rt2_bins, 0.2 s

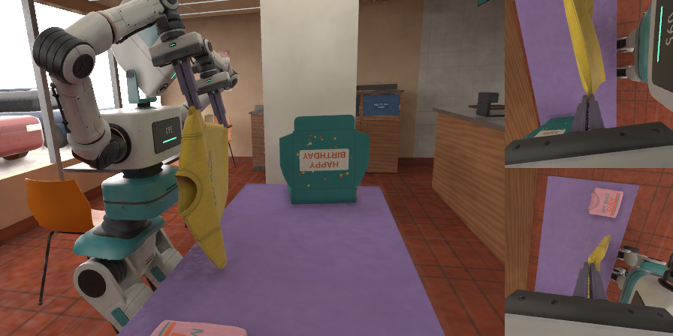R 315 -186 484, 24 0 -97, -97 -6 -24, 4. L 295 125 400, 24 0 -97, -97 -6 -24, 3. Base. Camera 644 -1042 529, -20 95 -23, 98 20 -4

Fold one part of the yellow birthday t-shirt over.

0 119 131 132 130 126 122 245 127 131 132 131 126 122 255 128 128 128
